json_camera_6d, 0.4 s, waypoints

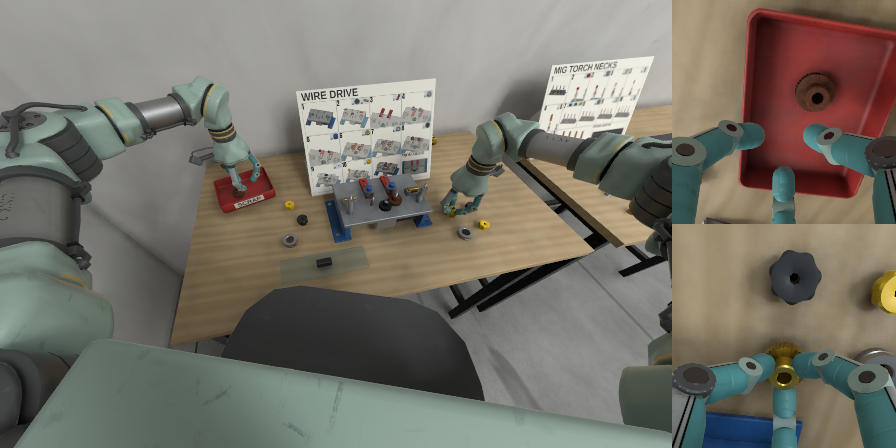R 353 -48 676, 0 60 80, -17 79 -59, 16, tips 0 -16 145, 14 7 146, -13 8 145. L -281 -132 687, 0 60 80, -91 -33 25, 35, tips 0 25 146, 22 -13 146, -22 -13 147. Base. Camera 540, 0 -60 -80
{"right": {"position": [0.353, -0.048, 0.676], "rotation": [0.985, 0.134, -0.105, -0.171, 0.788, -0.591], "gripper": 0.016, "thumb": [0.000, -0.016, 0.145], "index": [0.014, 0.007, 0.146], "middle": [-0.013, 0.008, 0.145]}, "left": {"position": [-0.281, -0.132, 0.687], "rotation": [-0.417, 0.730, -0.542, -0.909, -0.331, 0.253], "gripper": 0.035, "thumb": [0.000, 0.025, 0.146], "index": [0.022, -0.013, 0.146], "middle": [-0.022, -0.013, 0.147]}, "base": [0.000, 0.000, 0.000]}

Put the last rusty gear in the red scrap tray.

{"right": {"position": [0.406, -0.114, 0.596], "rotation": [0.833, 0.440, -0.335, -0.553, 0.667, -0.499], "gripper": 0.001, "thumb": [0.000, -0.002, 0.138], "index": [-0.004, -0.003, 0.134], "middle": [0.003, -0.002, 0.135]}, "left": {"position": [-0.123, -0.132, 0.635], "rotation": [-0.360, 0.748, -0.558, -0.933, -0.288, 0.216], "gripper": 0.035, "thumb": [0.000, 0.025, 0.146], "index": [0.022, -0.013, 0.146], "middle": [-0.022, -0.013, 0.147]}, "base": [0.000, 0.000, 0.000]}
